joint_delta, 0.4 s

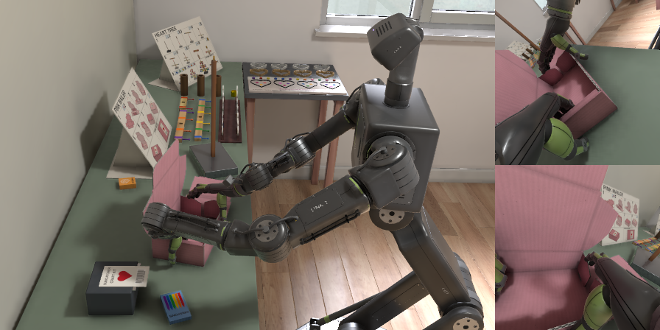R joints 41 13 -67 99 -7 -95 109, 517 -13 826, 35 23 -91, 77 -63 14, 96, tips 16 -37 106, 21 131 106, 4 130 108, -12 131 105, -30 125 84. L joints 60 25 -56 50 93 -78 -86, 568 160 801, 6 -1 -100, 13 99 -1, 34, tips 15 -23 124, 22 -73 127, 4 -71 125, -12 -71 121, -27 -73 109. Torso joints 409. Base. Camera 263 1307 1755, 9 -87 -49, -99 -12 4

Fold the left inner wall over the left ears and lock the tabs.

R495498507491519503501500t500501501i493482509m500500500r500499500l500500500 L513490502482498497506498t500499500i499502499m499501500r500501500l500500500 B500500500
